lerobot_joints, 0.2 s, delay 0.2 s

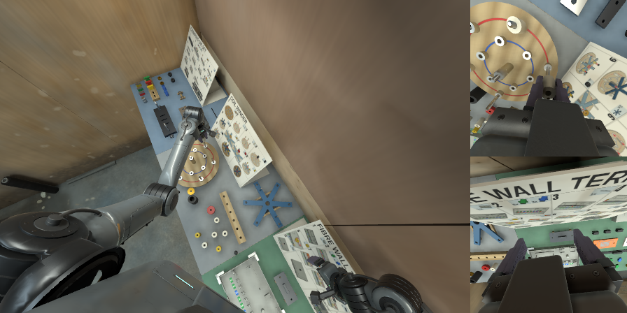R joints 37 77 -80 132 -63 -35 165, 221 -325 227, 0 0 -100, -50 -87 0, 94. L joints 16 5 16 73 2 -90 56, 510 391 152, 1 0 -100, 96 -26 1, 24. Torso joints 681. Base. Head 29 68. Camera 210 28 969, 33 18 -93, 48 -88 0
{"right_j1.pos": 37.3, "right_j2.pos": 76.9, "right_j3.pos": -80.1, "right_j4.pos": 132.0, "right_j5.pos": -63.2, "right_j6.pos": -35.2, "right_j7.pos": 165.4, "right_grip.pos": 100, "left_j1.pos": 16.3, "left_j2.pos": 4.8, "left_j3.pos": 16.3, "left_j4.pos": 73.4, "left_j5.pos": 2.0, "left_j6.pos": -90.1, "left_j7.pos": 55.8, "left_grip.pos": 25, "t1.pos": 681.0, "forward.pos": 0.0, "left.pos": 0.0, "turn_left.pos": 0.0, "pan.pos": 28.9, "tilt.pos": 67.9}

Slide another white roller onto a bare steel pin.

{"right_j1.pos": 37.4, "right_j2.pos": 76.9, "right_j3.pos": -80.1, "right_j4.pos": 132.0, "right_j5.pos": -63.2, "right_j6.pos": -35.2, "right_j7.pos": 165.5, "right_grip.pos": 100, "left_j1.pos": 16.0, "left_j2.pos": 4.7, "left_j3.pos": 16.2, "left_j4.pos": 73.0, "left_j5.pos": 2.1, "left_j6.pos": -89.3, "left_j7.pos": 55.8, "left_grip.pos": 1, "t1.pos": 680.9, "forward.pos": 0.0, "left.pos": 0.0, "turn_left.pos": 0.0, "pan.pos": 28.8, "tilt.pos": 67.9}
